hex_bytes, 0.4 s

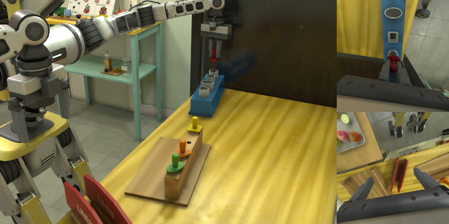R -265 386 711, 0 100 0, 50 0 87, 110. L 185 469 1451, 0 100 1, -87 -1 49, 17. Base. Camera 1497, 0 45 89, 100 0 0

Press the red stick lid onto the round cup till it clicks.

8008008008008008000008067F89FA8098047FEEBD800800800
